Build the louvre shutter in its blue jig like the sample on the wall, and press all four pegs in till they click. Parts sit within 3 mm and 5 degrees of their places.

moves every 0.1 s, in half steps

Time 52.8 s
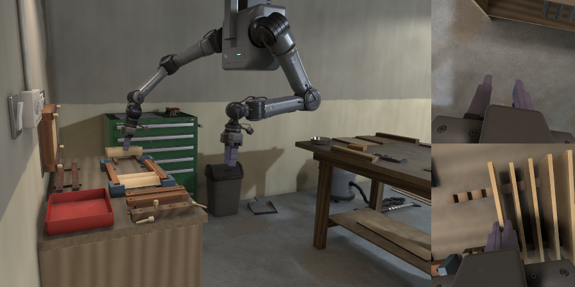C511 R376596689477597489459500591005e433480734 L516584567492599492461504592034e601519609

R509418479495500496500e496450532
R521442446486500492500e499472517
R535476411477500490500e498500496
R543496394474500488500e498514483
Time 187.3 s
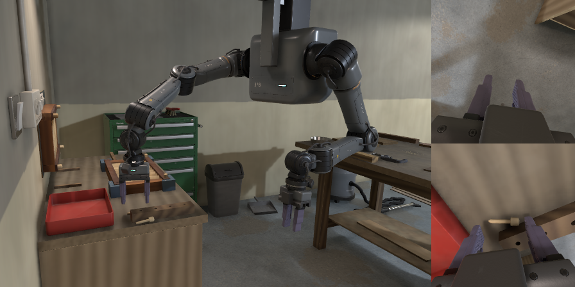C511 R435602508500600500599500516066e469500567 L565617496493599491444504583034e640552553

R500530500
R502538501
R500536500e538540476
R498530499e537536481
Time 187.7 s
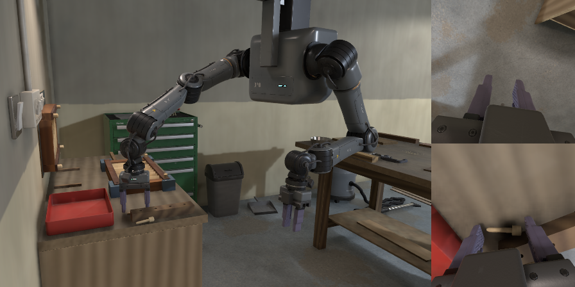C511 R435609508500600500599500516066e476508563 L565617496493599491444504583034e640552553

R501522498e526524489
R498510499e510510493
Re504504498
hold
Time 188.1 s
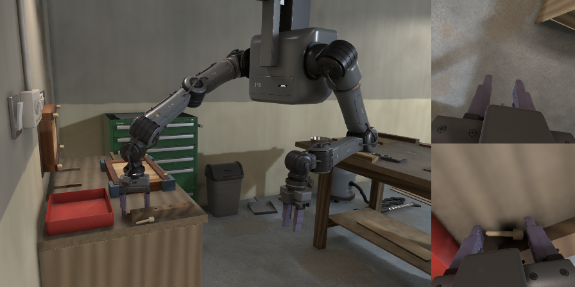C511 R435612508500600500599500516066e479511562 L565617496493599491444504583034e640552553

R500500500500500500460
R502500501500500500460
R500500500500500500460
R498500499502500501460
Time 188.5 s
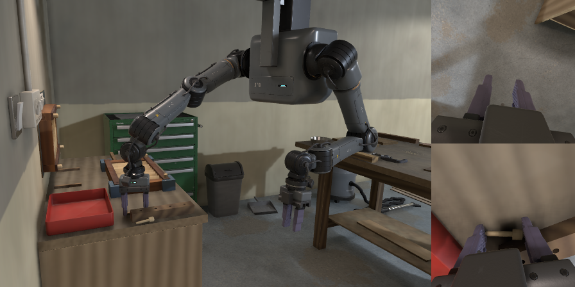C511 R435612508500600500599500516057e479511562 L565617496493599491444504583034e640552553

R501500498500500500490
R502500501500500500490
R498498503500500500490
R499482502
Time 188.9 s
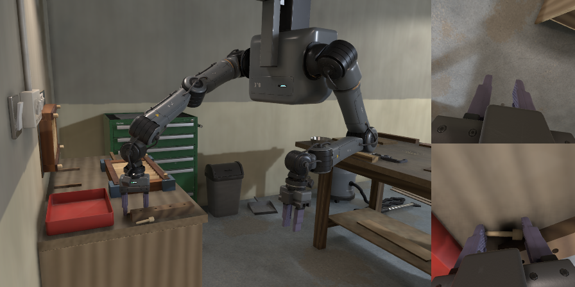C511 R435611508500600500599500516057e479511562 L565617496493599491444504583034e640552553

R499462502
R498448506
R497452513
R493490532
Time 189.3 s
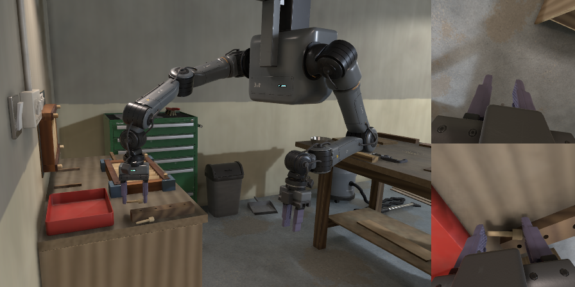C511 R434602510500600500599501516057e468502569 L565617496493599491444504583034e640552553

R492532550501500498500
R492540547
R492526530
R497512513
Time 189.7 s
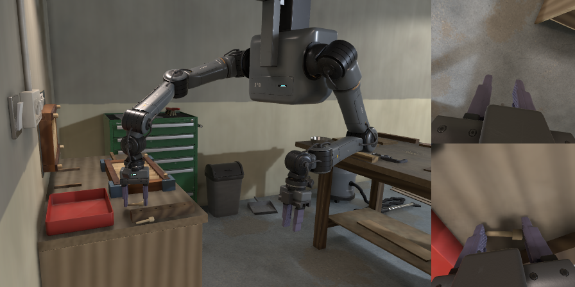C511 R433609519500600500599500516057e462504577 L565617496493599491444504583034e640552553

hold
hold
hold
R500506500
R501512498
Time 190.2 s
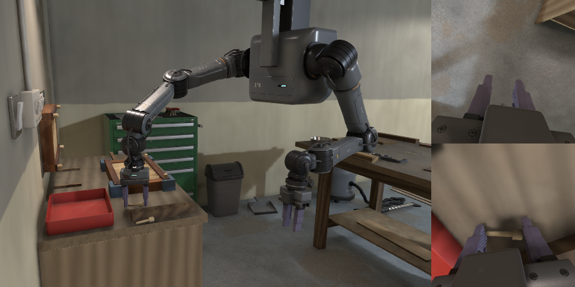C511 R433609519500600500599500516057e461504577 L565617496493599491444504583034e640552553

R501514498
R500512500
R499508502
hold
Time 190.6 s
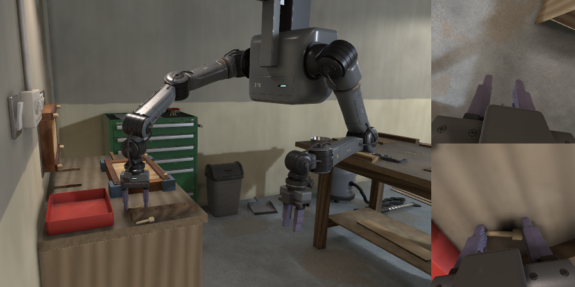C511 R433612519500600500599500516057e463506576 L565617496493599491444504583034e640552553

hold
R500500500500500500510
R500500500500500500509
hold
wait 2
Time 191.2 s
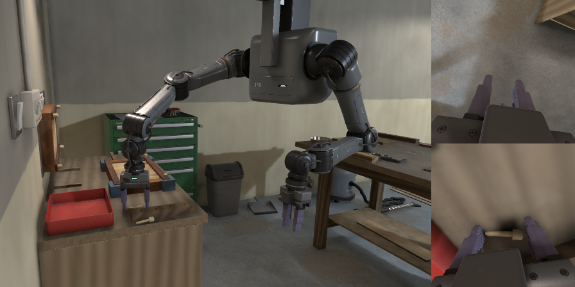C511 R433612519500600500599500516066e463506576 L565617496493599491444504583034e640552553

hold
R500496500
R501478498
R500458500500502500500
R500450500495512504500
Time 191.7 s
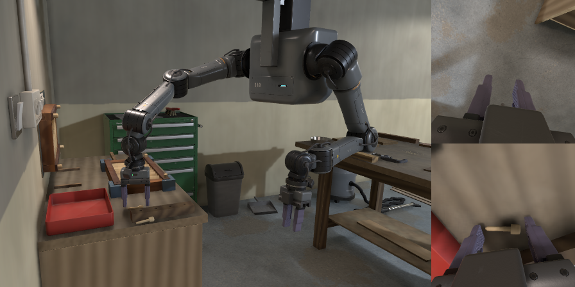C511 R433607519500600500599500516066e460503578 L565617496493599491444504583034e640552553

R502454497491524508500
R504472498488530509500
R506492495487532510462
R505500496487532510500
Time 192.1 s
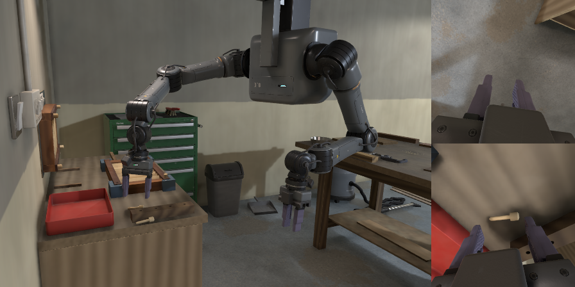C511 R433601518492599493600508494066e453500588 L565617496493599491444504583034e640552553

R504500495487532510500
R502500497487532510500
R504500495487532510500
R504500498489532511500
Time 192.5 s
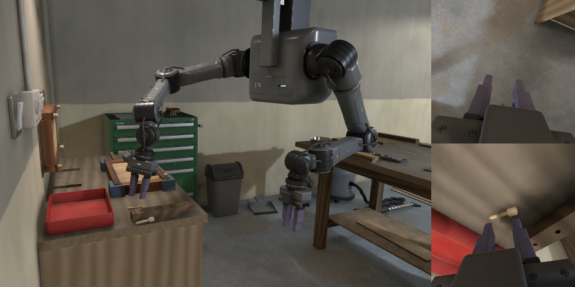C511 R434600517481597486594514468028e451502594 L565617496493599491444504583034e640552553

R504498498487532513500e496504512
R502498497486532512500
R502498497487532510500
R504500498487532510500
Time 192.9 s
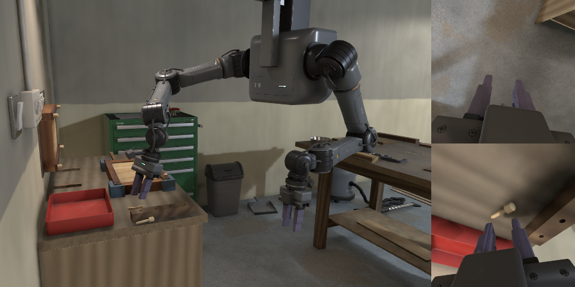C511 R435600517469593483581517445028e451504596 L565617496493599491444504583034e640552553

R506500499487532510500
R504500501487532510500
R503498500489532511500
R504498498489532511500
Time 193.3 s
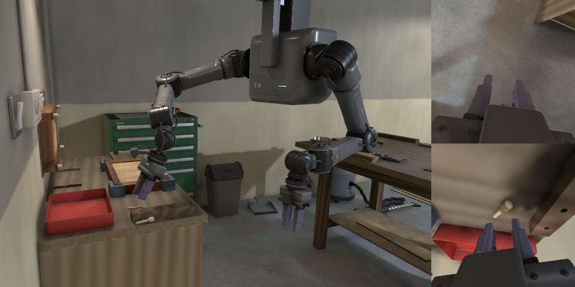C511 R436600517457589483564517425028e452507595 L565617496493599491444504583034e640552553

R504498498486534512500
R504498501486534512500
R504498501489532511500
R502498501489532511500
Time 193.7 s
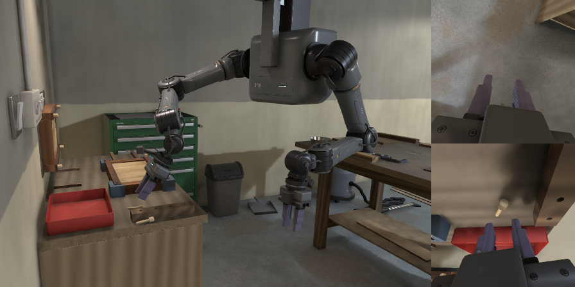C511 R437599517445583487541513409028e455512592 L565617496493599491444504583034e640552553

R504500501487532510500
R504498501489532511500
R506500502489532511500
R504504501488530509500
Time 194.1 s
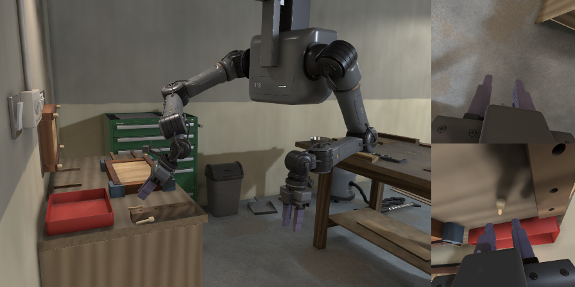C511 R438599517436577494516506401028e460517587 L565617496493599491444504583034e640552553

R503508502491526508500
R503512502494518508500
R503512500496510505500
R500508500498506503500
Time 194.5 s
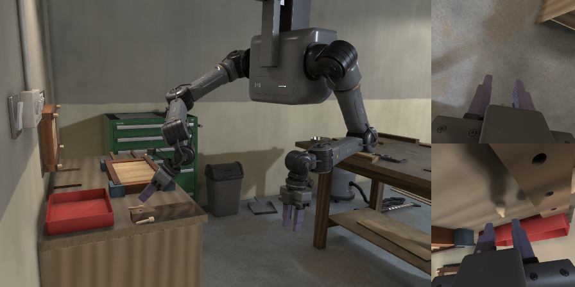C511 R438601517432574499502501400028e465521583 L565617496493599491444504583034e640552553

hold
hold
hold
R492518501
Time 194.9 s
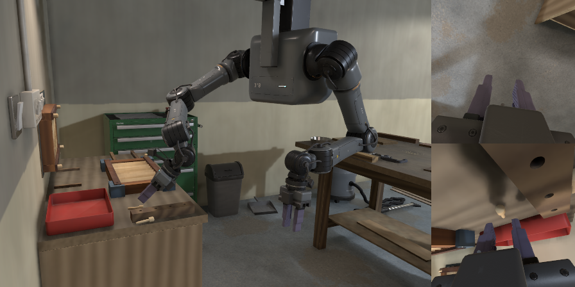C511 R438602517431573500500500400028e465521583 L565617496493599491444504583034e640552553

R484534501501498498500
R486536502
R490526500
R496516499
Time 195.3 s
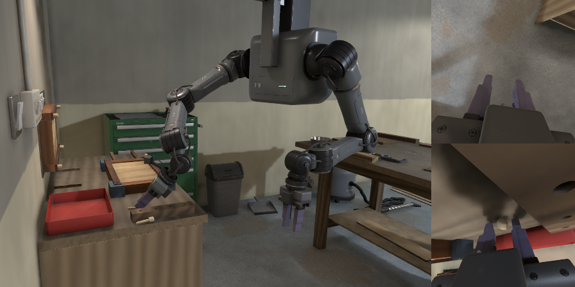C511 R435609517432573500501501400028e466522583 L565617496493599491444504583034e640552553

hold
hold
R499498502500500500472
hold
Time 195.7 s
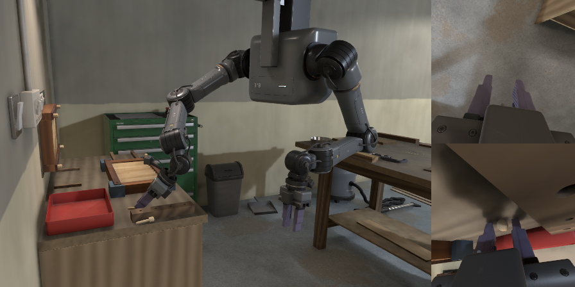C511 R435609517432573500501501400028e466522583 L565617496493599491444504583034e640552553

R500500500
hold
hold
hold
R501496498
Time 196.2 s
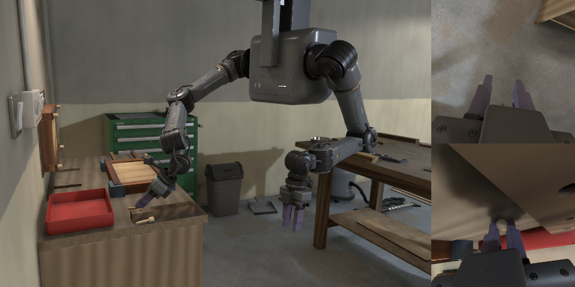C511 R435609517432573500501501400014e466522583 L565617496493599491444504583034e640552553

R501478498
R499454502
R494428508497504498500
R491414515492508497500e470450507
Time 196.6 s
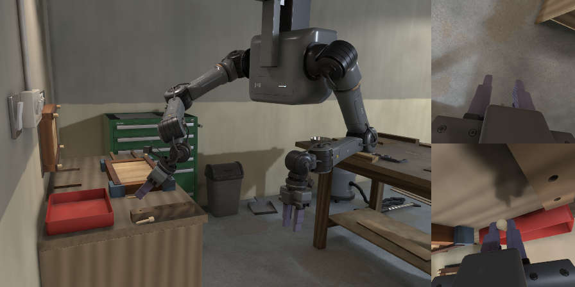C511 R435597518433574499499498400014e463520585 L565617496493599491444504583034e640552553

R478430536486514495500e456426514
R468456558483522489500e452440543
R466482570480526487500e454462566
R465496569479528489500
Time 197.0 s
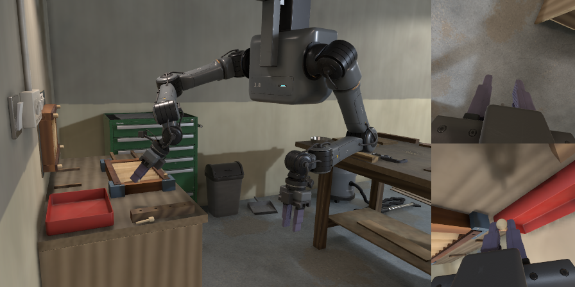C511 R428589531438579499482485403014e453507594 L565617496493599491444504583034e640552553

R466502567477526487500
R466500564477526487500
R464500566479526489500
R466502564477526487500
